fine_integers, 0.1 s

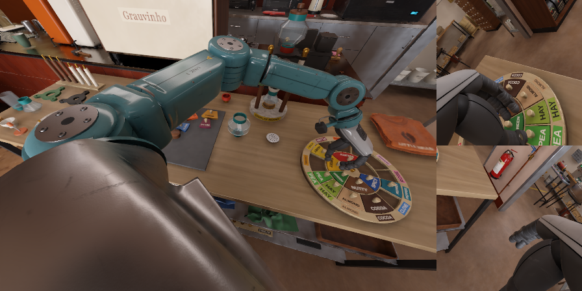R 328 -460 202, 0 0 -100, 94 -34 0, 96, tips 15 -12 123, 21 106 124, 4 106 125. L 555 21 134, 1 0 -100, -29 96 0, 26, tips 15 -26 124, 24 -67 126, 6 -67 125. Base. Head 52 52. Camera 113 59 522, 39 49 -78, 78 -62 0
32779,-45985,20242,-25720,-18009,18,9600,1504,-1204,12307,2121,10563,12425,405,10632,12533,55452,2123,13422,-4537,30974,40,2565,1510,-2643,12419,2371,-6721,12560,606,-6693,12523,0,0,0,9017,9007

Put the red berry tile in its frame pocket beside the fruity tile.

32761,-45964,20234,-25724,-18011,33,9600,1500,-1198,12309,2123,10560,12426,403,10630,12534,52924,8948,17222,-7248,30584,60,2556,1522,-2617,12423,2368,-6727,12558,684,-6694,12524,1,-5,0,9015,9007
